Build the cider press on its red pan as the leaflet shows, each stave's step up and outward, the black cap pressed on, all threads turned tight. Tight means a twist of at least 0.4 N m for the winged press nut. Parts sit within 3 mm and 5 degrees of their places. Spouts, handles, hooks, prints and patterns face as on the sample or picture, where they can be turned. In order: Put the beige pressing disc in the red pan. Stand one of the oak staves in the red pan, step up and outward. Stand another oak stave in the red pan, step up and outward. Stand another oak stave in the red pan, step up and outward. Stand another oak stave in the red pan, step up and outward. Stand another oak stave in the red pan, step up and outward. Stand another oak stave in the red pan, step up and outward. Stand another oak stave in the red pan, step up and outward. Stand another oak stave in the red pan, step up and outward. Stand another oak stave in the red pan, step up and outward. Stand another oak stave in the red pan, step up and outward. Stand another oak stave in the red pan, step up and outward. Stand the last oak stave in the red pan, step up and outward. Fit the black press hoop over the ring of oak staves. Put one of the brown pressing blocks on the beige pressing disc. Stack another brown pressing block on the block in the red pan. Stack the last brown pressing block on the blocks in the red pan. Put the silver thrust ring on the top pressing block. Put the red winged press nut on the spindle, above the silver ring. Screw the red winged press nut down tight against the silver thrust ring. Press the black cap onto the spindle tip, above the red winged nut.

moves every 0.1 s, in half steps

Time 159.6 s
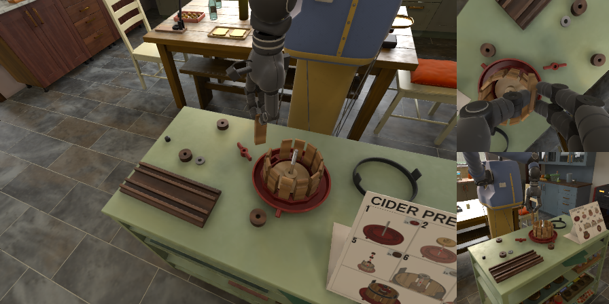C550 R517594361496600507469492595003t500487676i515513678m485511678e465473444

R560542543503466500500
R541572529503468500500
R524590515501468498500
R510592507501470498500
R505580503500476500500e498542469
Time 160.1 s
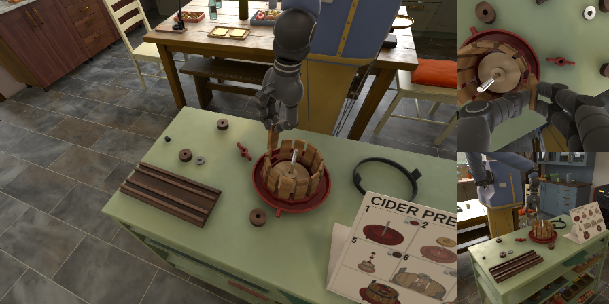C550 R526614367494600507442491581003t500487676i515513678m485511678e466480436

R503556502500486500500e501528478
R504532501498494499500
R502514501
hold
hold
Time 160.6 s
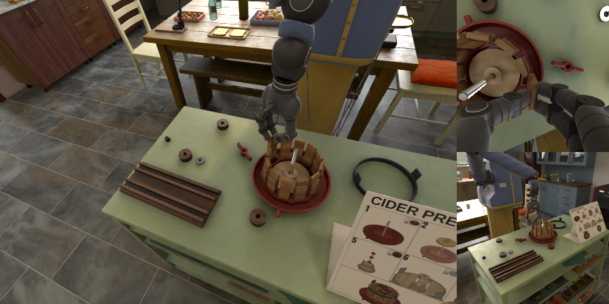C550 R526623368494600506436492577003t500487676i515513678m485511678e466484433

hold
R504498501
R507498497
R507498493502500501500
R509498491
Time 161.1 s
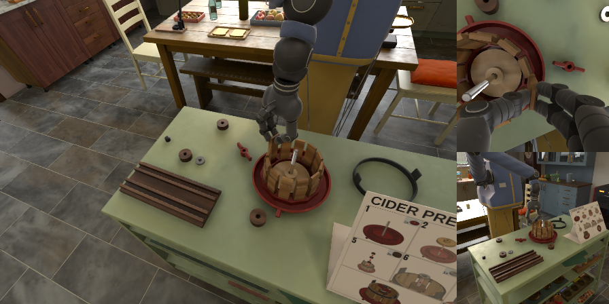C550 R527623366494600507436491577003t500487676i515513678m485511678e467484432

R510500493502500501500
R509500491
R506500495
R503500500500502500500
R502504501
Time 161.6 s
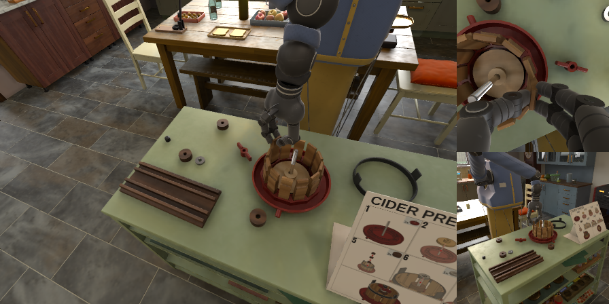C550 R528624365494600507437490577003t500487676i515513678m485511678e469485430

R502506501500500500500
R503506502i500488495
R504506501
R504508501
R502508501
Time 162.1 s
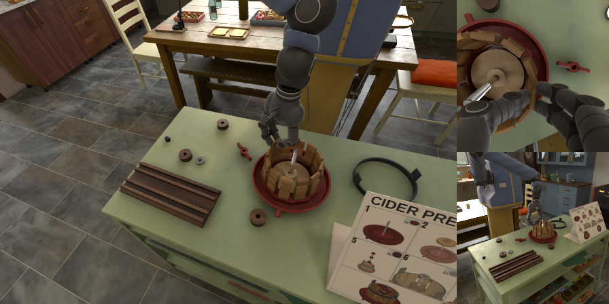C550 R528626365494600508437490577003t500487676i515513678m485511678e469487429

R502508501
R502506501
R503506502
R504506501
R503508500
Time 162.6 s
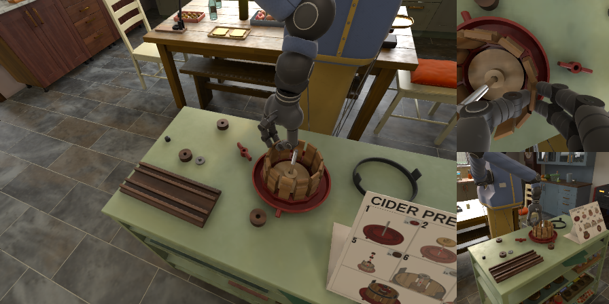C550 R528629365494600508437490577003t500487676i515513678m485511678e468489428

R502506501
R502502501
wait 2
Rt500512495i500491496m500490496
Rt500504499i500497499m500496499
Rt500499500i500501500m500501500
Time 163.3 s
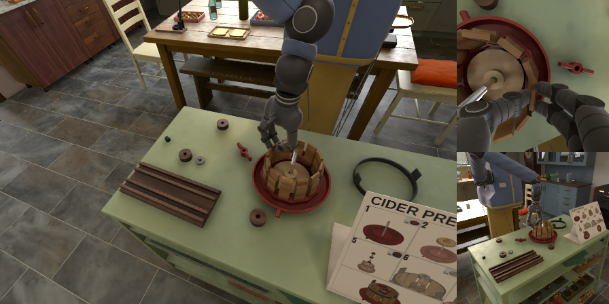C550 R528630365494600508437490577004t500486677i515513678m485511678e468489428

Rt500498500i500502500m500502500
Rt500497500i500503500m500503500
Rm500503500
hold
Ri500500499
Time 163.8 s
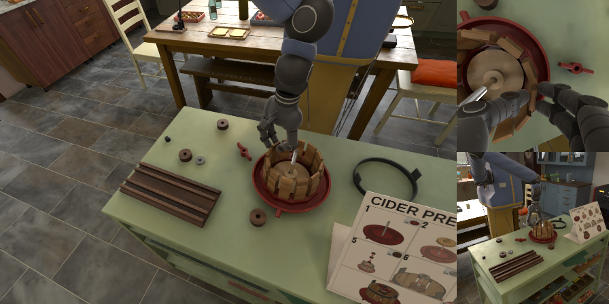C550 R528630365494600507437490577010t500483677i515517678m485516678e468489428

Rt500498500
Rt500498499
hold
Ri500500501
Rt500497500
R506494499t500492501i500504501m500506500
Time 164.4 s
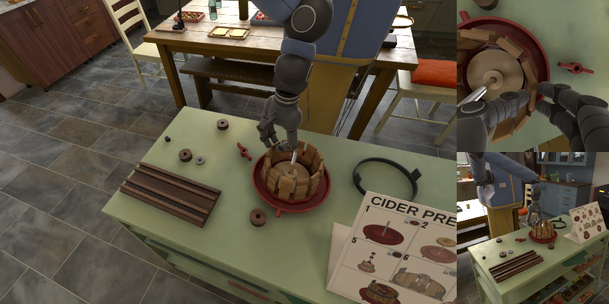C550 R528630365494600507437491577011t500483676i515517678m485516678e468489428

R506482499t500482500i500513500m500514499
R507466497t500471500i500521500m500521500
R514448498502496501500t500469499i500526500m500526500
R530438496500492500500t500475500i500527500m500527500e523462506
R557452492500486500500t500472500i500528500m500528500e540466489
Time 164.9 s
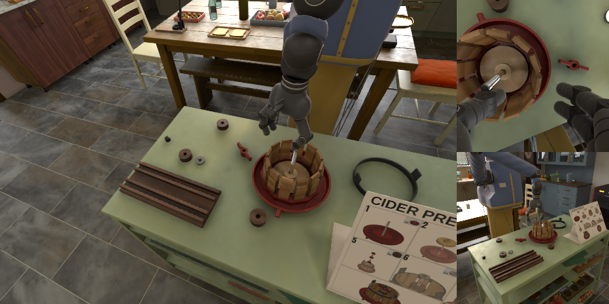C550 R532619364494600506434491574081t500445676i515548679m485548679e470483430

R584470486500480500500t500479500i500525500m500525500
R600490480498476499500t500488500
R603502480500476497500t500497500m500508499
R603508480500476497500
R602512481498476496500e568510452
